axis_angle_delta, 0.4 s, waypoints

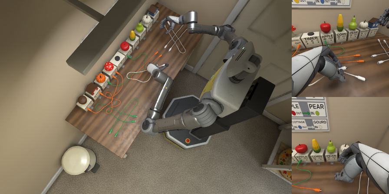R 599 -272 173, 18 51 -84, 94 -34 0, 40, tips 14 23 134, 25 79 135, 6 79 135, -11 80 131. L 505 -29 60, -11 -53 -84, -99 3 12, 0, tips 18 -40 122, 19 -60 123, 7 -48 68, -11 -46 60. Base. Camera 274 631 1513, 11 -27 -96, -84 -54 6

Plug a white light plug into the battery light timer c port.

right position: 0.0 0.0 0.0; gripper: 3.9; thumb: 0.0 0.0 0.0; index: 0.0 0.0 0.0; middle: 0.0 0.0 0.0; ring: 0.0 0.0 0.0
left position: 5.8 3.0 0.0; rotation: 0.01 0.15 0.99 26.7; thumb: 0.2 -2.2 -1.1; index: 0.4 1.9 -1.2; middle: 0.0 0.1 0.1; ring: 0.0 0.1 0.1
base: 0.0 0.0 0.0
